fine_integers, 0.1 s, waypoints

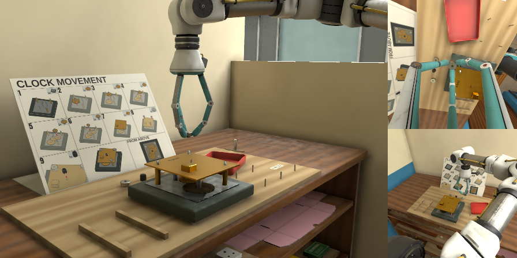R 644 -88 133, -1 0 -100, -95 30 1, 20, tips 0 -17 199, 14 8 200, -14 8 200. Base. Camera 31 577 320, 65 -73 -20, -75 -67 0
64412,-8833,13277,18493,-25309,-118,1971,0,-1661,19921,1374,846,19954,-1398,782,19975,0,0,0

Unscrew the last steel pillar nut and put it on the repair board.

68116,-10049,12383,14475,-27918,-33,538,0,-1075,19714,424,469,19655,-442,313,19656,7,49,0
